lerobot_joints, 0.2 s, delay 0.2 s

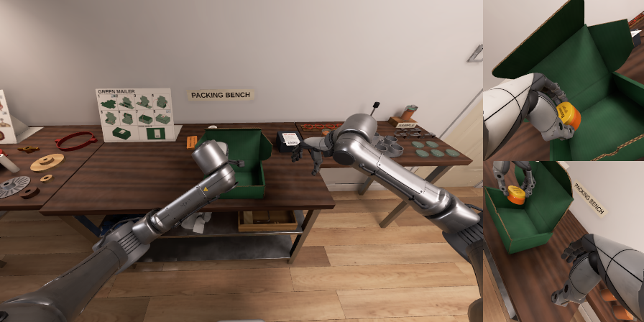R joints 36 56 -28 122 56 -76 26, 622 -256 934, 1 0 -100, 87 49 1, 74, tips 11 6 134, 25 96 136, 6 96 135, -12 97 132. L joints 40 19 -43 113 0 -94 56, 659 55 914, 26 0 -97, -97 1 -26, 51, tips 13 -15 134, 25 -79 136, 6 -84 135, -12 -76 131. Torso joints 680. Base. Camera 140 -4 1386, 75 -2 -66, -3 -100 0
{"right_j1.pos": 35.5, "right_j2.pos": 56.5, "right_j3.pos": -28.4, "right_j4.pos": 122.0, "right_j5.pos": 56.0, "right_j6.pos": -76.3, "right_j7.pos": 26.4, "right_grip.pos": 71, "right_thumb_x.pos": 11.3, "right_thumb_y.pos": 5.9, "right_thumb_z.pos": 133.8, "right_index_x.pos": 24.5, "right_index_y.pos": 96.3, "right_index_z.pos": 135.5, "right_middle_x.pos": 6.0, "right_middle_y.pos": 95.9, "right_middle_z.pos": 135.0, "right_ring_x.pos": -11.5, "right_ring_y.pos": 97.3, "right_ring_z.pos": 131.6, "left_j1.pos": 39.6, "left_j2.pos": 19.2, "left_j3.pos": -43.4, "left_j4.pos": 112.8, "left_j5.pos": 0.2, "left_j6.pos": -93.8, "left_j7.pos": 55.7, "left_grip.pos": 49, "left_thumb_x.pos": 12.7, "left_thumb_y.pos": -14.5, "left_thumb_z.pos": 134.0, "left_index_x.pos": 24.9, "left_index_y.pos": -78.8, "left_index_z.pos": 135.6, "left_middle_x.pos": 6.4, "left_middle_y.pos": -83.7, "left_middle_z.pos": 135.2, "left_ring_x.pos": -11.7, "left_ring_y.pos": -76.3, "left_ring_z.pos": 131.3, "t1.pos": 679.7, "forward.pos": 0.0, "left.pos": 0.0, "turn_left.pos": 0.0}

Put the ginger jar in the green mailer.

{"right_j1.pos": 35.5, "right_j2.pos": 56.5, "right_j3.pos": -28.4, "right_j4.pos": 122.1, "right_j5.pos": 56.0, "right_j6.pos": -76.2, "right_j7.pos": 26.4, "right_grip.pos": 71, "right_thumb_x.pos": 11.1, "right_thumb_y.pos": 5.7, "right_thumb_z.pos": 133.8, "right_index_x.pos": 24.5, "right_index_y.pos": 96.5, "right_index_z.pos": 135.5, "right_middle_x.pos": 6.0, "right_middle_y.pos": 96.1, "right_middle_z.pos": 135.0, "right_ring_x.pos": -11.5, "right_ring_y.pos": 97.2, "right_ring_z.pos": 131.5, "left_j1.pos": 36.1, "left_j2.pos": 19.0, "left_j3.pos": -46.4, "left_j4.pos": 105.2, "left_j5.pos": -3.7, "left_j6.pos": -83.8, "left_j7.pos": 58.1, "left_grip.pos": 34, "left_thumb_x.pos": 11.6, "left_thumb_y.pos": -28.6, "left_thumb_z.pos": 132.3, "left_index_x.pos": 24.0, "left_index_y.pos": -71.3, "left_index_z.pos": 134.3, "left_middle_x.pos": 6.5, "left_middle_y.pos": -80.0, "left_middle_z.pos": 134.5, "left_ring_x.pos": -11.2, "left_ring_y.pos": -74.1, "left_ring_z.pos": 130.6, "t1.pos": 679.8, "forward.pos": 0.0, "left.pos": 0.1, "turn_left.pos": 0.0}
